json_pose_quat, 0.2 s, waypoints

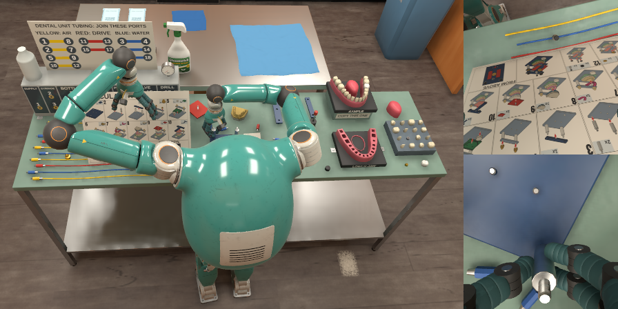R 367 23 48, 0 0 -100, -33 94 0, 6, tips 0 -12 144, 12 11 146, -12 11 146. L 291 328 306, -1 0 -100, 35 94 0, 126, tips 0 75 145, 12 -74 147, -12 -74 147. Base. Camera -715 210 1387, 57 -15 -81, -17 -98 6
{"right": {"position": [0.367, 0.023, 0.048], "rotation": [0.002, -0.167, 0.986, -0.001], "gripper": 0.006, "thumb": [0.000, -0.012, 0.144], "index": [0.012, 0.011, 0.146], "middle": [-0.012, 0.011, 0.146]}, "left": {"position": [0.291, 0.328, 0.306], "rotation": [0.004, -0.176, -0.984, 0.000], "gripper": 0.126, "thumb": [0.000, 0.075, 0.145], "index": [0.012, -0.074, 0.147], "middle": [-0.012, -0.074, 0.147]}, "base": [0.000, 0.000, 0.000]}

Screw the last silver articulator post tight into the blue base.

{"right": {"rotation": [0.002, -0.178, 0.984, -0.001], "gripper": 0.004, "thumb": [0.000, -0.013, 0.144], "index": [0.012, 0.012, 0.146]}, "left": {"position": [0.290, 0.328, 0.306]}}
